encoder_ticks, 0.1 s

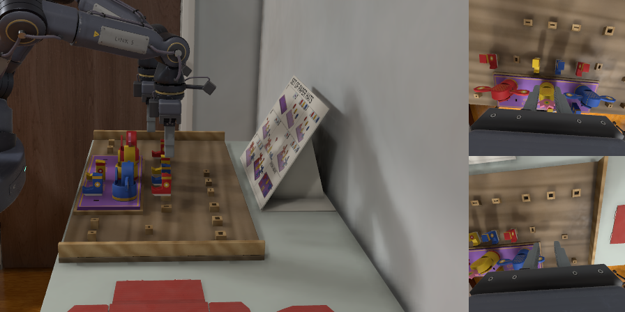R joints 12 37 24 75 -35 76 19, 551 -236 184, 0 0 -100, 0 -100 0, 29. L joints -31 45 -6 76 -15 69 33, 510 9 174, 0 0 -100, 0 -100 0, 29. Torso joints 513. Base. Camera 515 -1694 631, 12 95 -30, 99 -11 4
2183,2473,2324,2901,1644,2915,2262,29,1698,2558,1985,2917,1879,2830,2426,29,513,0,0,2048

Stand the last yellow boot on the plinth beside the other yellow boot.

2182,2473,2324,2901,1645,2915,2262,29,1756,2607,1976,2897,1872,2782,2377,29,513,0,0,2048
